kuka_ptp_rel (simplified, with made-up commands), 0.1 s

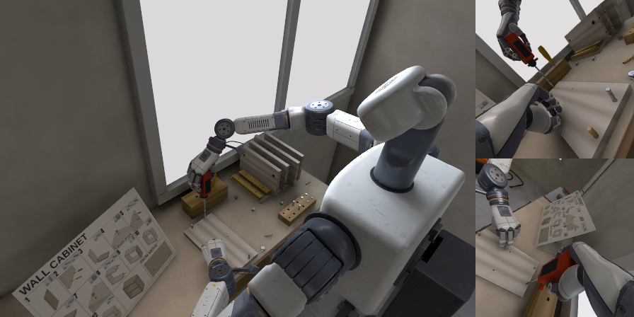R joints 79 16 -94 63 116 -53 -55, 604 32 203, 0 3 -100, 0 100 3, 36, tips 12 23 124, 21 73 125, 5 75 125, -13 69 121, -28 71 109. L joints 15 48 -68 108 -36 -28 82, 442 113 33, 37 -22 -90, -78 45 -43, 2, tips 15 -39 124, 24 -56 125, 6 -56 125, -10 -41 66, -21 -39 59. Torso joints 919. Base. Camera -71 545 1031, 54 -55 -64, -69 -73 4

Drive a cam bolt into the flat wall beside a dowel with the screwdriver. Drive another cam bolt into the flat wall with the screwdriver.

R: PTP_REL {A1 0.00, A2 -0.09, A3 0.01, A4 -0.06, A5 -0.04, A6 0.00, A7 0.05}
R: GRIP(21.4)
L: GRIP(20.3)
